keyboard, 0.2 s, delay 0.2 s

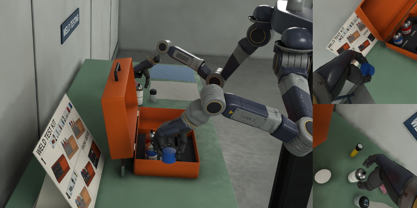R -39 724 1886, 0 100 0, -100 0 8, 56, tips 15 12 125, 24 83 125, 6 83 125, -10 40 66, -22 39 59. L 83 625 1063, 0 100 0, 94 0 -34, 37, tips 15 -20 124, 24 -72 126, 7 -72 125, -10 -43 56, -22 -42 51. Base. Camera 837, 3 40 92, 100 -7 0

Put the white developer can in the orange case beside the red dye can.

R> f10 z3 L> x15
